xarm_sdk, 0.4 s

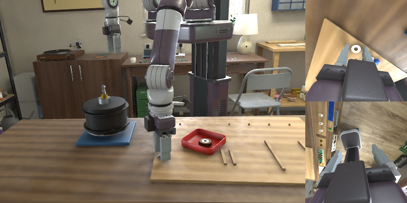R 317 -148 247, 0 0 -100, 0 -100 0, 94. L 413 500 28, 0 -1 -100, -14 -99 1, 43. Base. Camera 726 1093 412, -41 -85 -32, -89 45 -4
right.set_servo_cartesian([317.0, -147.7, 247.4, 179.9, 0.1, 0.0])
right.set_gripper_position(850)
left.set_servo_cartesian([412.8, 499.6, 27.5, 179.7, -0.1, -8.3])
left.set_gripper_position(393)
base.move(0.0, 0.0, 0.0)

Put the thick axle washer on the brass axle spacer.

right.set_servo_cartesian([316.9, -147.8, 247.4, 180.0, 0.1, 0.0])
left.set_servo_cartesian([412.8, 499.7, 21.8, 179.7, -0.1, -8.3])
left.set_gripper_position(31)
